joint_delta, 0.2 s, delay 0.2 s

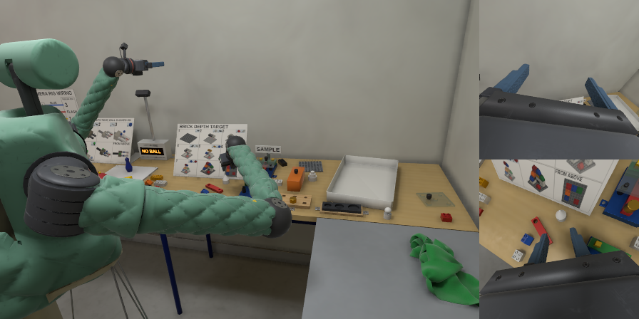R joints 65 8 -77 90 -111 57 -6, 740 333 132, 10 66 -75, 99 -14 1, 42. L joints -6 68 51 137 -140 76 39, 548 634 627, 93 37 -7, 37 -93 -2, 110. Torso joints 705. Base. Camera 133 -950 767, 43 82 -39, 87 -49 -9

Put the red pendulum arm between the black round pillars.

R501436492448600519334505 L500501500500500500501500 B500500500
